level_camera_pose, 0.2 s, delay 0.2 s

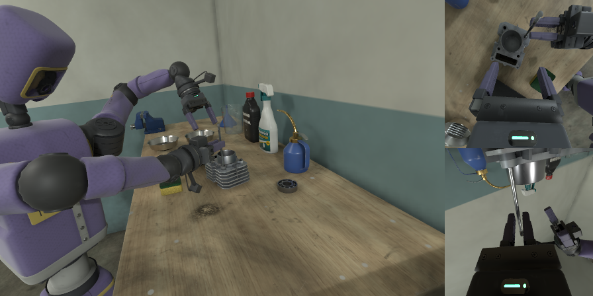R -33 202 615, 65 -1 76, -76 0 65, 12. L -71 155 693, 36 86 -35, -71 0 -71, 68. Camera 345, -3 33 94, 99 10 0
R492550404565499576424500565012 L482539423536586465429500429068

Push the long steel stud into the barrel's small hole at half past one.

R492551404565499576424500565032
